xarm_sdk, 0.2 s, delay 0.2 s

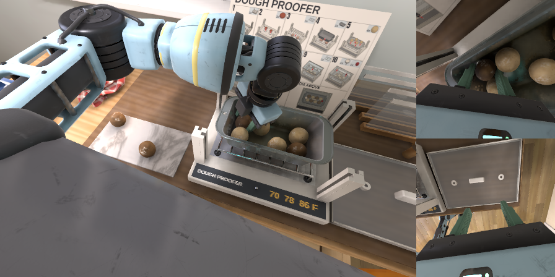R 432 -412 214, 10 2 -100, 18 -98 0, 66. L 507 68 95, 14 18 -97, -63 -75 -22, 45. Base. Head 24 57. Camera 168 28 502, 50 22 -84, 40 -91 0
right.set_servo_cartesian([432.4, -411.6, 214.1, -179.9, -5.6, 10.5])
right.set_gripper_position(506)
left.set_servo_cartesian([506.7, 67.6, 95.0, -167.0, 0.4, -40.0])
left.set_gripper_position(349)
base.move(0.0, 0.0, 0.0)
head.move(23.9, 56.8)

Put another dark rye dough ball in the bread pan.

right.set_servo_cartesian([432.4, -411.6, 214.2, -179.9, -5.7, 10.5])
left.set_servo_cartesian([499.1, 65.1, 133.0, -167.0, 0.4, -38.7])
head.move(23.8, 56.7)
